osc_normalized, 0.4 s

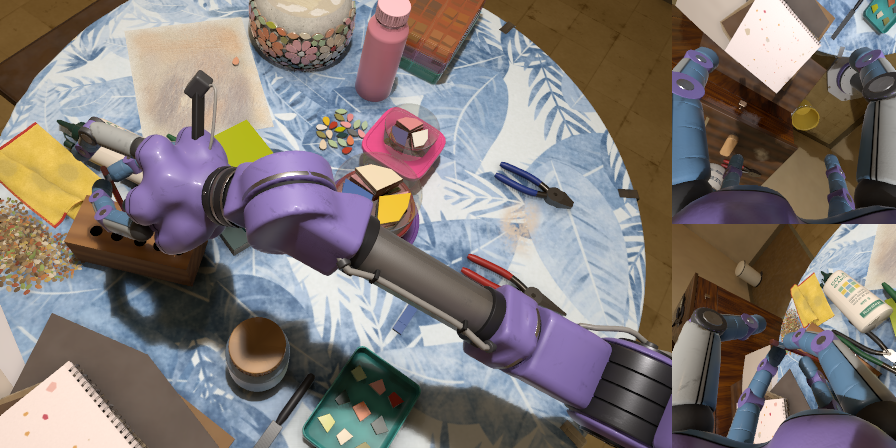R 837 -440 222, 85 -9 -51, -50 11 -86, 69, tips 0 -44 179, 11 1 178, 0 44 179, -11 1 178. L 735 -37 411, 0 0 -100, -48 -88 0, 195, tips 0 110 179, 110 0 179, 0 -110 179, -110 0 179. Camera 544 -188 793, 4 -46 -89, -94 -31 12

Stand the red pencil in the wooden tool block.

[0.001, -0.002, -0.060, 0.000, 0.000, 0.000, 0.29, 0.000, 0.000, 0.000, 0.000, 0.000, 0.000, 0.000, 0.000, 0.000, 0.000, 0.000, 0.000, 0.000, 0.000, 0.000, 0.000, 0.000, 0.000, -1.00, 0.000, 0.000, 0.000, 0.000, 0.000, 0.000, 0.000, 0.000, 0.000, 0.000, 0.000, 0.000]
